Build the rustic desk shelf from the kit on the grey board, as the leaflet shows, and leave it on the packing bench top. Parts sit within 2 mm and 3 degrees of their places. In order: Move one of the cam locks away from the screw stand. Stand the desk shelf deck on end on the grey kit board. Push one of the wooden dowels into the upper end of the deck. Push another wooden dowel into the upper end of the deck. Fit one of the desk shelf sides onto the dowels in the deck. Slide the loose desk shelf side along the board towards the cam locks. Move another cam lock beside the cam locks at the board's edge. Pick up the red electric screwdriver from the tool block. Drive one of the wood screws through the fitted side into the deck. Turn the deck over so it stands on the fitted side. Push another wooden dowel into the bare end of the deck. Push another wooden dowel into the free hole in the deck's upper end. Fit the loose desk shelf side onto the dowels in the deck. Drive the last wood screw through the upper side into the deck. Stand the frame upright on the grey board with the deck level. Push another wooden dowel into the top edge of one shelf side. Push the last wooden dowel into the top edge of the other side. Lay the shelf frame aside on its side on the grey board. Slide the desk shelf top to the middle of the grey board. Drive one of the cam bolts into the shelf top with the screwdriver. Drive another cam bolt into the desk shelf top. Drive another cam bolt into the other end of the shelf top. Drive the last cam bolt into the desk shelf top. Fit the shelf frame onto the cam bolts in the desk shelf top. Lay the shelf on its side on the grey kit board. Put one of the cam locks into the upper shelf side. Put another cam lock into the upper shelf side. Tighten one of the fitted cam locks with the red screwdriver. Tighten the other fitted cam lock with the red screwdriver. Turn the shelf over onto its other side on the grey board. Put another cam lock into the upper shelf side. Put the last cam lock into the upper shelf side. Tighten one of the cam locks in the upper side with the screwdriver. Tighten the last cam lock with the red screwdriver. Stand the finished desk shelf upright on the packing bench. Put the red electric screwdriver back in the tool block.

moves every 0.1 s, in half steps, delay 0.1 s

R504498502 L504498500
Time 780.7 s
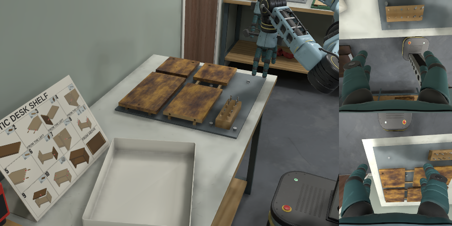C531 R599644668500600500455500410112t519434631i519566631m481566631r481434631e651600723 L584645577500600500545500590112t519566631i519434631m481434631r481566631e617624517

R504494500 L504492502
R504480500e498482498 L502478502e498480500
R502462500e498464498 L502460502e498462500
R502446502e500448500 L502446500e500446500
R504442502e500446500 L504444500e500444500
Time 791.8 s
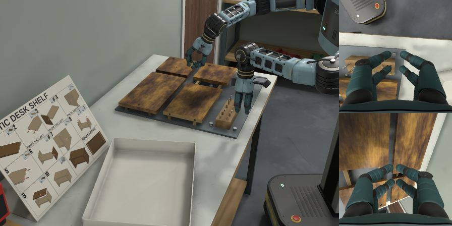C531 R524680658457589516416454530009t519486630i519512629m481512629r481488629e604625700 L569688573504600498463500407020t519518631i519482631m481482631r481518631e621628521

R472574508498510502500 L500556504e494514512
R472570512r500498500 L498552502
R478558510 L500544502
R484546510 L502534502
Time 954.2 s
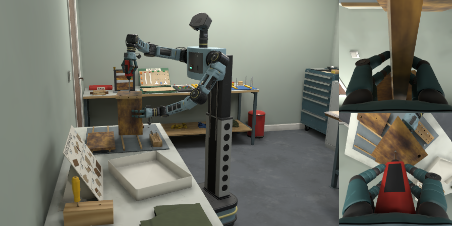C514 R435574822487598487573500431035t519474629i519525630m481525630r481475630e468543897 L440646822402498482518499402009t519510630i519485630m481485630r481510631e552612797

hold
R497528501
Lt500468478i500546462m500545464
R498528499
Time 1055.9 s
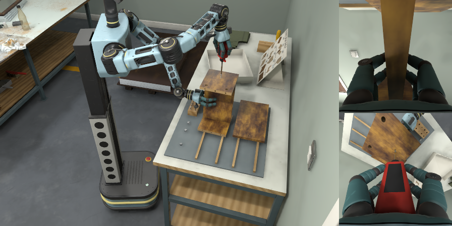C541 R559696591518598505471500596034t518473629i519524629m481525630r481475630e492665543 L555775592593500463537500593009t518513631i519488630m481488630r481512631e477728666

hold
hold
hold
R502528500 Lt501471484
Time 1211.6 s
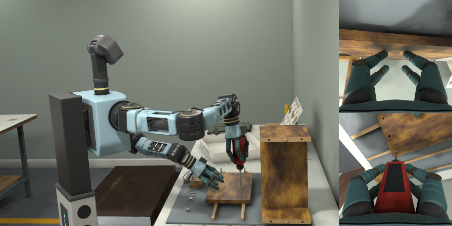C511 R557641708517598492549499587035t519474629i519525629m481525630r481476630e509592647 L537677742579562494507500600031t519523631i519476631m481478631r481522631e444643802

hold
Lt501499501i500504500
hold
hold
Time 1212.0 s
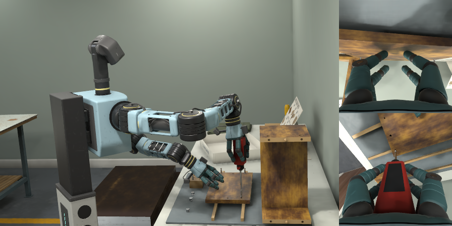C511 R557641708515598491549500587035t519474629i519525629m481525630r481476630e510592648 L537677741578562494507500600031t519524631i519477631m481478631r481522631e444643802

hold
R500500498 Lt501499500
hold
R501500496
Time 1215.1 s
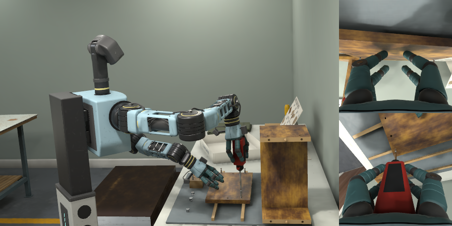C511 R557641707516598491548500588035t519473629i519524629m481525630r481476630e509592647 L537677742578562494507500600031t519523631i519477631m481478631r481522631e444643802

R502516500
R502518500 Lt501497500
hold
hold
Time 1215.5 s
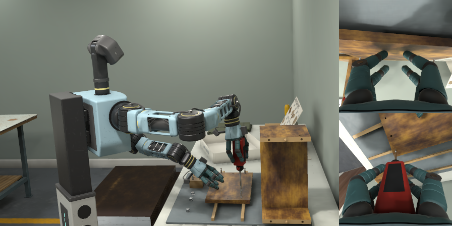C511 R557642707516598491548500588035t519473629i519524629m481525630r481476630e509592647 L537677742578562494507500600030t519523631i519477631m481478631r481522631e444643802

hold
hold
hold
R504516501 Li500507499
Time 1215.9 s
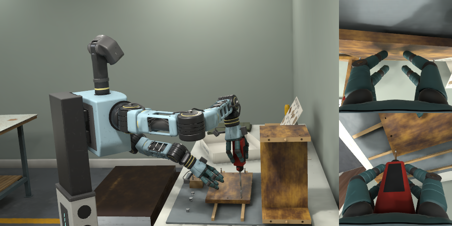C511 R557642707516598491548500588035t519473629i519524629m481525630r481476630e509593647 L537677742578562495507500600030t519523631i519477631m481478631r481522631e444643802

R504520501
R504524501
R502524500
R502526500
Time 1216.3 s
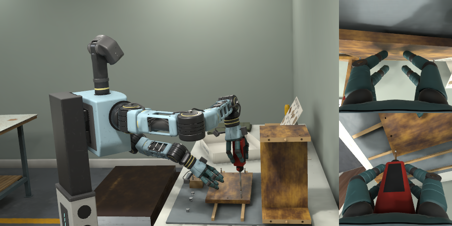C511 R557642707516598491548500588035t519473629i519524629m481525630r481476630e509593647 L537677742578562494507500600030t519523631i519477631m481478631r481522631e444643802

hold
R504526499
R504526499 Li500506499
R504526499
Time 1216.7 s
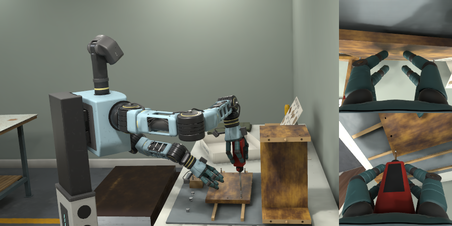C511 R557642707516598491548500588035t519473629i519524629m481525630r481476630e509593647 L537677742578562494507500600030t518523631i519477631m481478631r481522631e444643802

R504526501
R504526501
R504526501 Lt501497499
R504528499 Li500505499
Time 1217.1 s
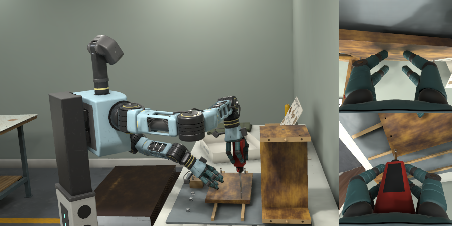C511 R557643708516598491547500588035t519473629i519524629m481525630r481476630e509593647 L537677742578562494507500600030t518523631i519477631m481478631r481522631e444643802

hold
hold
R504500499
R503476505502504502500 Lt501498500
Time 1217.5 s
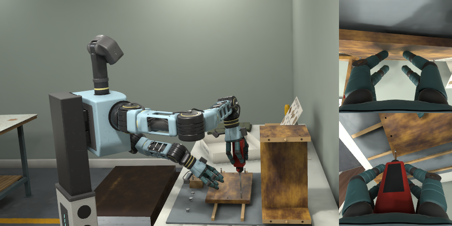C511 R557643708516598491547500588035t519473629i519524629m481525630r481476630e509593647 L537677742579562494507501600029t519522631i519478631m481478631r481522631e444643802

R500454535502500502500
R494438572500494500500 Lt501499500
R488438606500488500500 Lt501499500i500504500
R489448623498486500500 Li500503500
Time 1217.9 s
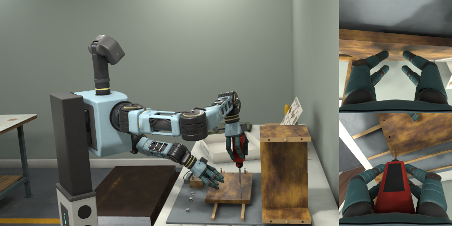C511 R556636714516598491546500589035t519473629i519524629m481525630r481476630e514591654 L537677741578562494507500600028t518522631i519478630m481478631r481522631e444643802

R497460629500484500500
R508470629500486500500e539482607
R522482628500486500500e532482614 Lt501500500
R533488626500486500500 Lt501500501i500503501
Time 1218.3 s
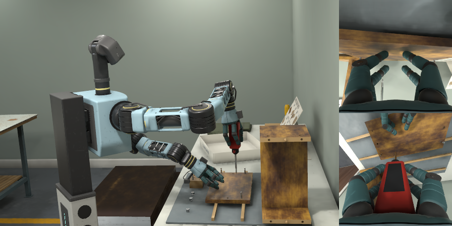C511 R556629735516598492538501593035t519473629i519524629m481525630r481476630e521589673 L537677741578562494507501600028t518522630i519478630m481478631r481522631e444643802

R533496626500484500500 Li500502501
R520496621502484498500 Lt501501501
R474494597502486498500
R427492568503486497500
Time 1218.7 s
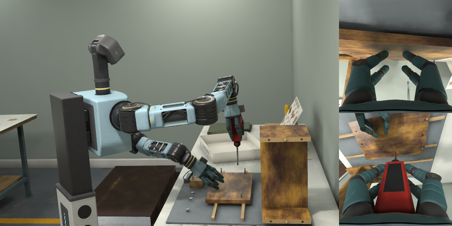C511 R561628757516599493530502595035t519473629i519524629m481525630r481476630e523587692 L537677742578562494507501600028t518522631i519478631m481478631r481522631e444643802

R389490538500488498500
R374490521500490498500e500496492 Lt501502501i500502501
R370490513500492500500e499490494 Li500501501
R370490512500492500500e498476500 Lt501502501
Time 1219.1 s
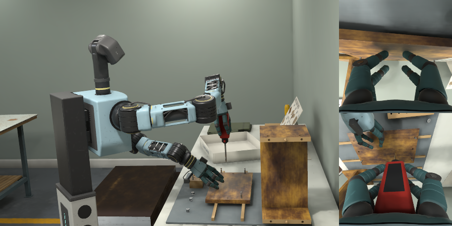C511 R543627764518598495523501597035t519473629i519524629m481525630r481476630e523587693 L537677741578562494507501600028t518522631i519478631m481478631r481522631e444643802

R368492511500492502500e497472505
R373498510500492502500e495468513 Lt502503501
R391524508499494504500e495476511 Li500500501
R419548506499496504500
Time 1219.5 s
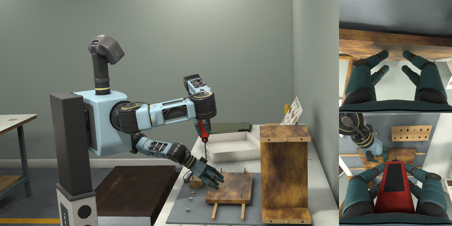C511 R521626766519598496518501598035t519473629i519524629m481525630r481476630e522582695 L537677741578562494507501600028t518522631i519478631m481478631r481522631e444643802

R452564502 Li500499500
R480560499
R494542499 Lt502504501
hold
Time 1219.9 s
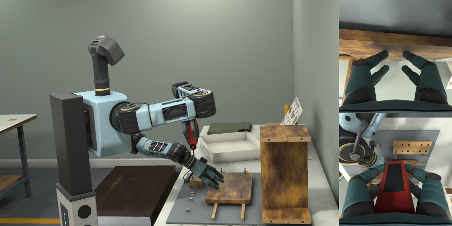C511 R513636767518598495517502598035t519473629i519524629m481525630r481476630e523585696 L537677742578562494507500600028t519522631i519478631m481478631r481522631e444643802

Li500499501
Lt502505501
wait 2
Lt501505501i500498501
Lt501506501
R500500498
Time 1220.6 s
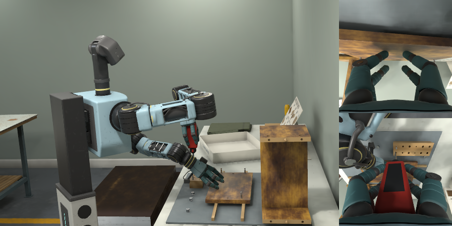C511 R513637767517598496517501598035t519473629i519524629m481525630r481476630e523585696 L537677741578562494507500600028t519522631i519478631m481478631r481522631e444643802

Li500497501
hold
Lt502506502i500496502
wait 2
R493502505502500500500
R486506507
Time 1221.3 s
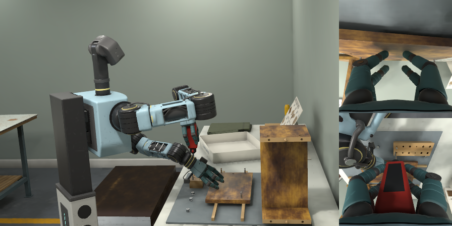C511 R513637767517598496517501598035t519473629i519524629m481525630r481476630e523585695 L537677741578562494507500600028t519522631i519478631m481478631r481522631e444643802

R486510507 Lt502507501i500495501
R493510505
Lt502507502i500494502
hold
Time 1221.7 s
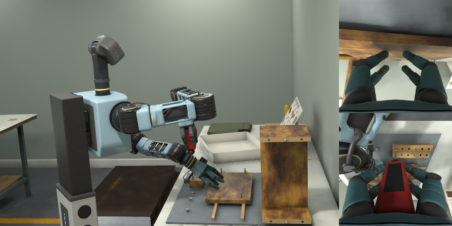C511 R511639768517598496517501598035t519473629i519524629m481525630r481476630e523586696 L537677741578562494507500600028t519522631i519478631m481478631r481522631e444643802

R500500500 Lt502508502
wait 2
R500500500 Li500493502
R500502500
R500506500
R500508500 Lt502509501
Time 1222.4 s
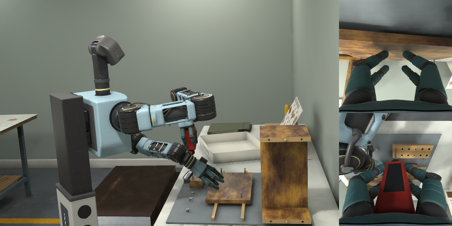C511 R511640768517598496517501599035t519473629i519524629m481525630r481476630e523586696 L537677741578562494507500600028t519522631i519478631m481478631r481522631e444643802

R500510500 Li500492501
R500508500
R500508500 Li500492502
Lt502509502i500492502
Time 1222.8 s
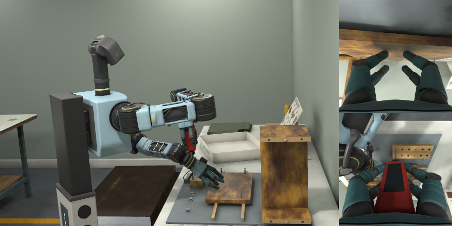C511 R511641768517598497517500599035t519473629i519524629m481525630r481476630e523587697 L537677741578562494507500600029t519523631i519478631m481478631r481522631e444643802

Li500491502
hold
hold
R502478500
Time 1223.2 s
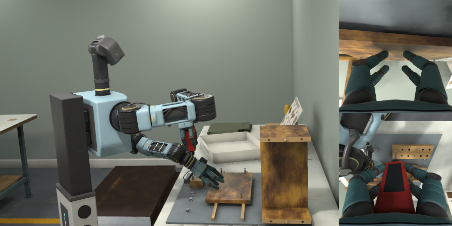C511 R511641768517598497517500599035t519473629i519524629m481525630r481476630e523587697 L537677741578562494507500600029t519523631i519478631m481478631r481522631e444643802

R506450499 Li500490502
R525422499
R548416495500502500500e497462485
R584438490500504500500e499474477
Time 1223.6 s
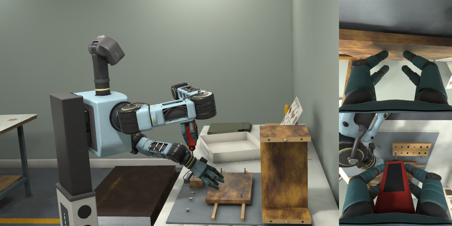C511 R514631767517598496517501598035t519473629i519524629m481525630r481476630e523583695 L537677742578562494507500600029t519523631i519477631m481478631r481522631e444643802

R611468488500506500500e500486473
R630494487500508500500 Lt501509502
R637502486500508498500 Li500490502
R639504484500510498500 Lt501509502
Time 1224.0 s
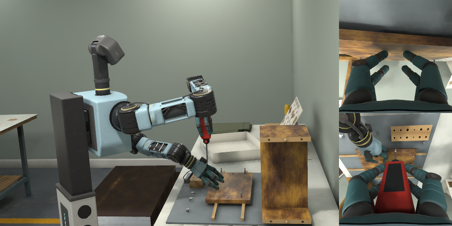C511 R534627765516599496521501598035t519473629i519524629m481525630r481476630e523582692 L537677742578562494507500600030t519523631i519477631m481478631r481522631e444643802

R637504482500508498500 Lt501509502
R633506473498510498500
R620506458498510498500 Lt501508502
R576504427501514496500e502502455 Li500491502
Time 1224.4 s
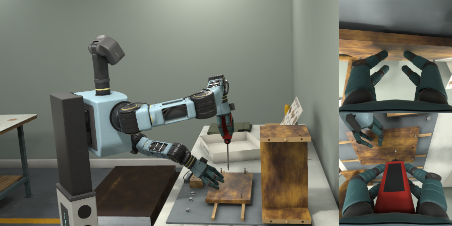C511 R557628761516599494527501596035t519473629i519524629m481525630r481476630e523584693 L537677742578562494507500600031t518524631i519477631m481478631r481522631e444643802

R527502398500514498500e498500411 Lt502507502i500491503
R481500377500516498500e491502379
R455500371500516500500e481504375
R438502377500516500500e471510374
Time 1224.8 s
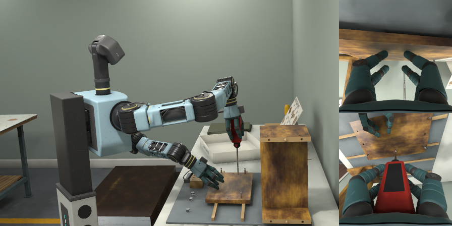C511 R558629742516598494535500594035t519473629i519524629m481525630r481476630e522584675 L537677741578562494507500600031t518525632i519477631m481478631r481522631e444643802

R425506387498514500500e462508381 Lt502506501
R412510398498514502500 Lt502505501i500490502
R405514405498514502500
R405516413499514504500
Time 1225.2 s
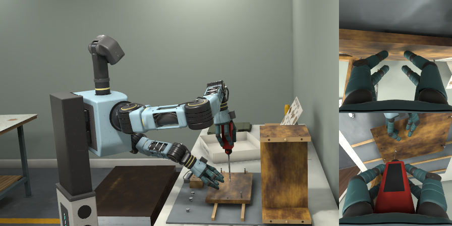C511 R544630724517598493543500590035t519473629i519524629m481525630r481476630e514586655 L537677741578562494507500600031t518525632i519477632m481478631r481522631e444643802

R411518422500512502500 Lt502504500
R435528444499510504500
R459538466
R480532487497504503500 Lt502503500
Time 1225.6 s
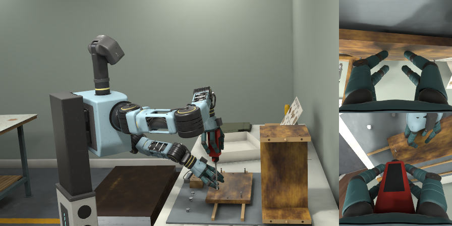C511 R532635713516598492548499588035t519473629i519524629m481525630r481476630e506589644 L537677741578562494508500600032t519525631i519477631m481478631r481522631e444643802

Li500490501
Lt502502501
hold
R500498500 Lt502502501
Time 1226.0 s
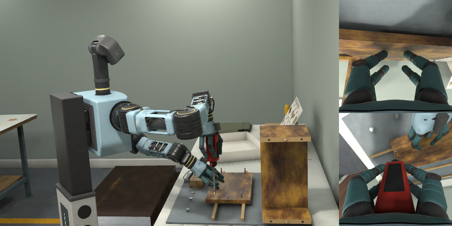C511 R531637712515598491549501587035t519473629i519524629m481525630r481476630e506589643 L537677742578562494507500600032t519524631i519476631m481478631r481522631e444643802

hold
hold
R498502502 Li500492502
R497506503
R497508503
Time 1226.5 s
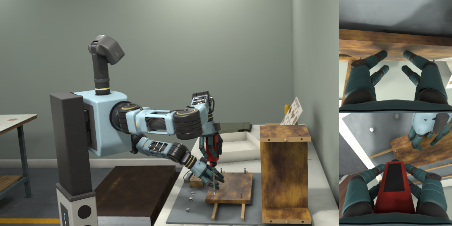C511 R531638712515598491549501587035t519473629i519524629m481525630r481476630e506589643 L537677742578562494507500600032t519524631i519476631m481478631r481522631e444643802

R499508504 Li500493502
R500508502 Lt502502501
hold
hold
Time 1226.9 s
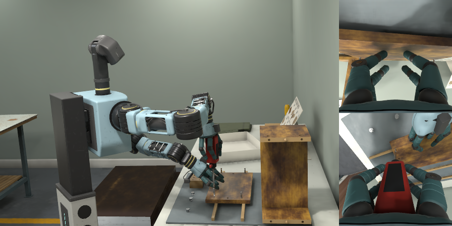C511 R530639713515598491549501587035t519473629i519524629m481525630r481476630e506590644 L537677742578562494507500600032t519524631i519476631m481478631r481522631e444643802

Li500494502
hold
Lt501501501
hold
Li500494502
hold
Li500495502
R500500502 Lt501501500
R500502502
R499504504
R500506502 Li500495501
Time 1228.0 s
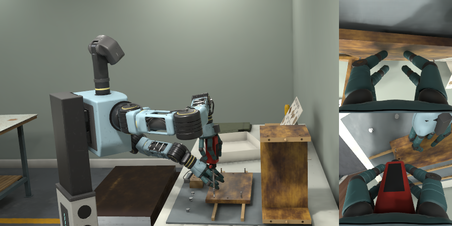C511 R530639713515598491549501587035t519473629i519524629m481525630r481476630e506590644 L537677742578562494507500600032t518524631i519476632m481478631r481522631e444643802

R500506502 Lt502500500
R500506500
Li500496501
Lt501500500
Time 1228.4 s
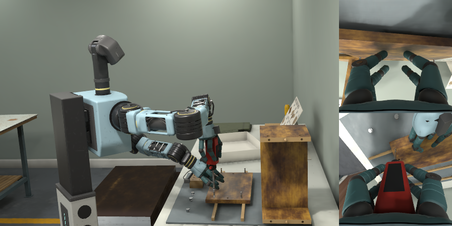C511 R530641713515598491549501587035t519473629i519524629m481525630r481476630e506590644 L537677742578562494507500600032t519524631i519476631m481478631r481522631e444643802

hold
Lt501499500
Li500497502
hold
R500506500
R500510500
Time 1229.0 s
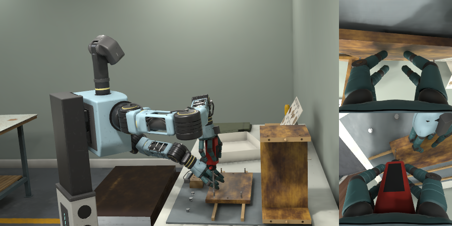C511 R530641713515598491549501587035t519473629i519524629m481525630r481476630e506590644 L537677742578562494507501600032t519524631i519476631m481478631r481522631e444643802

R500514500
R500516500 Lt502498500i500497501
hold
R502516500 Li500498501
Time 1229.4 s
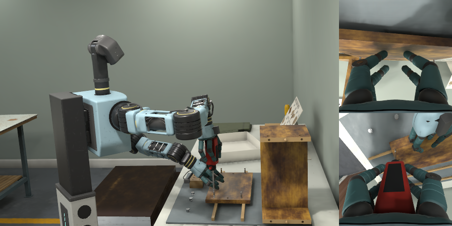C511 R530641713515598491548500588035t519473629i519524629m481525630r481476630e506590644 L537677742578562494507501600032t519524631i519476631m481478631r481522631e444643802

hold
R502516500
R502516498
R502516498 Lt501498500i500499501
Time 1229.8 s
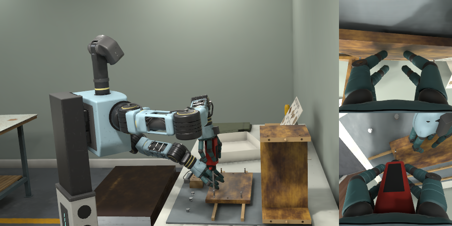C511 R530641713516598491548501588035t519473629i519524629m481525630r481476630e506590644 L537677742578562494507500600032t519524631i519476631m481478631r481522631e444643802

R502516498
hold
hold
hold
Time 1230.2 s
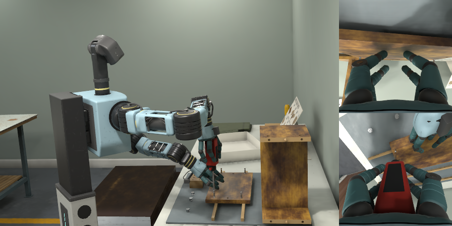C511 R530642713516598491548501588035t519473629i519524629m481525630r481476630e506591644 L537677742578562494507500600031t519524631i519476631m481478631r481522631e444643802

Lt502497499
Li500500501
R502516500
R502520500
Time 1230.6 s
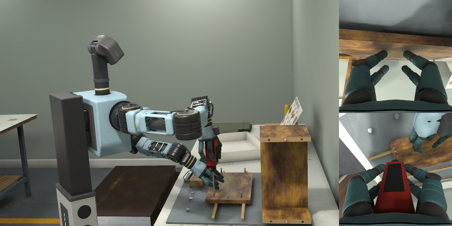C511 R530642713516598491548501588035t519473629i519524629m481525630r481476630e506591644 L537677742578562494507500600031t519523631i519476631m481478631r481522631e444643802

R502522500 Li500501500
R502524500
R502524498502502502500 Lt501498500
hold
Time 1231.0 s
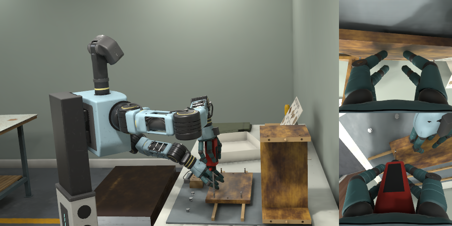C511 R530642713516598491548501588035t519473629i519524629m481525630r481476630e506591644 L537677742579562494507500600031t519523631i519476631m481478631r481522631e444643802

hold
Li500502500
R504524501
hold
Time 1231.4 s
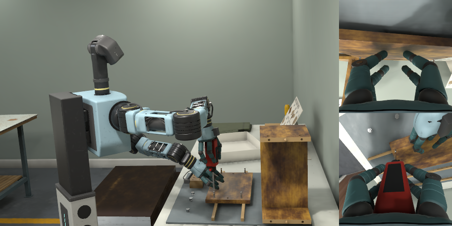C511 R530643713516598491547500588035t519473629i519524629m481525630r481476630e506591643 L537677742579562494507500600031t519523631i519476631m481478631r481522631e444643802

hold
R502522498
R502522498
hold
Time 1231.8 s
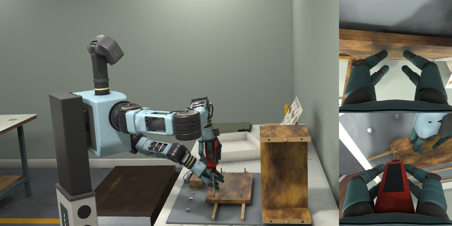C511 R530643713516598491547501588034t519473629i519524629m481525630r481476630e506591643 L537677742579562494507500600031t519523631i519476631m481478631r481522631e444643802

Li500503499
hold
Lt500498500
R504520501 L502516502t500502501i500499500m500495500r500505500
R504502501 L502504502t500503501
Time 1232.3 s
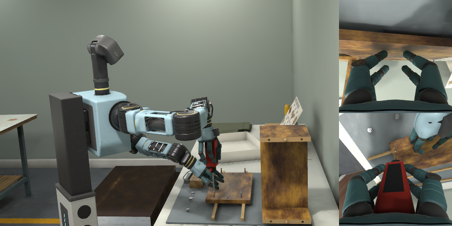C511 R530643713516598491546500589034t519473629i519524629m481525630r481476630e506591643 L537677742578562495507500600031t518523631i519476631m481477631r481523631e444643802

R504474501 L502488502t501503501i500497500
R502436500 L502466500500504498500t501504501
R500396502502502498500 L501444496502508492500t501504500
R499378506506494493500 L494442488503512486500t500502499
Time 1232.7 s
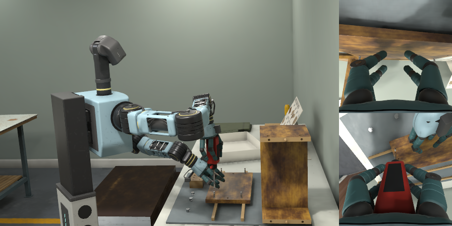C511 R531635713514599492548500588035t519473629i519524629m481525630r481476630e506589644 L538673742578562494508500600037t519527632i519474631m481473631r481527631e444642803

R506380512510486484500 L494454482504516482500
R517396516515478479500 L497474479502518480500
R527412518518472475500 L499482477502520480500
R529422519518470473500 L501486478502522480500t500499500
